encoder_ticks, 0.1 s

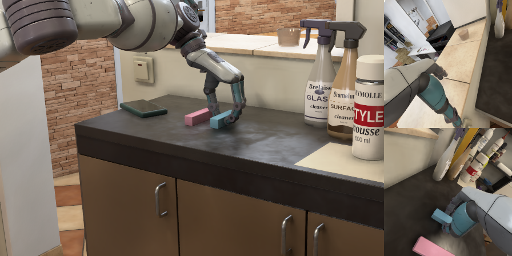R joints -23 145 63 96 77 -86 101, 844 -192 1009, 0 0 -100, 73 -68 0, 20, tips 22 37 153, 30 78 154, 6 78 155. L joints 140 50 -68 102 77 -97 48, 759 232 1196, 0 0 -100, -100 0 0, 119, tips 22 14 152, 30 -130 154, 6 -130 154. Torso joints 287. Camera 593 -1562 1385, 12 95 -28, 99 -13 -4
1783,3696,2769,3146,2928,1069,3197,20,22,37,153,30,78,154,6,78,155,3643,2619,1275,3208,2922,944,2597,119,22,14,152,30,-130,154,6,-130,154,287

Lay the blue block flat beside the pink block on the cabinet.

1781,3695,2767,3150,2925,1073,3198,6,23,47,150,30,70,152,6,74,153,3643,2619,1275,3208,2922,944,2597,119,22,14,152,30,-130,154,6,-130,154,287
